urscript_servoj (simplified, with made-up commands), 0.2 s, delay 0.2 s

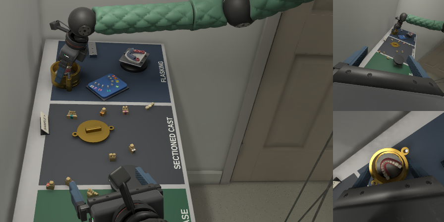R joints 31 37 -27 70 34 -73 31, 896 -530 40, 29 -11 -95, -36 -93 0, 95. L joints 21 31 -13 104 -89 69 -53, 783 191 327, 26 -90 -36, -96 -27 -2, 110. Torso joints 944. Camera 813 713 948, -16 -74 -65, -99 12 11
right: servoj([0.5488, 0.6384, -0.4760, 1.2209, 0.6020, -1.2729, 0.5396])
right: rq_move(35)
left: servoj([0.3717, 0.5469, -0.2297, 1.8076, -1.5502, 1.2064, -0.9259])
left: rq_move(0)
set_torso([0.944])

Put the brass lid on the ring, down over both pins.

right: servoj([0.5501, 0.6411, -0.4744, 1.2284, 0.6044, -1.2819, 0.5408])
right: rq_move(8)
left: servoj([0.3719, 0.5466, -0.2299, 1.8065, -1.5501, 1.2065, -0.9265])
